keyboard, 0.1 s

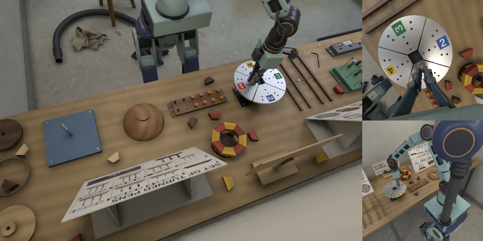R 347 717 560, 0 100 0, 12 0 -99, 8. Base. Camera 1662, 7 89 45, 100 -8 0

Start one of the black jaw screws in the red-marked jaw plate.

> r1 e13 x8
